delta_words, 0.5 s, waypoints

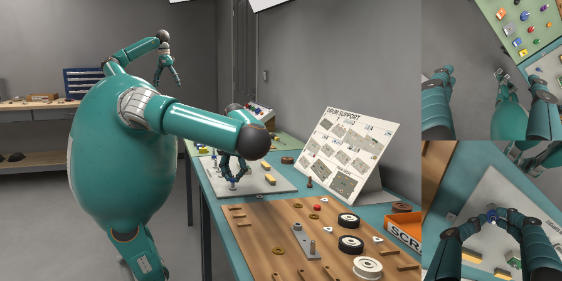R 71 417 1129, -3 100 6, -76 -6 65, 14, tips 0 -16 145, 12 15 146, -12 15 146. L -232 121 1758, 4 100 3, 87 -2 -50, 126, tips 0 75 145, 12 -74 147, -12 -74 147. Base. Camera 469, -1 24 97, 100 2 0

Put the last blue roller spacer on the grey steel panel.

R down 13 tipleft 1 close 14t500512495i500491497m500489496 L right 1 B500500500
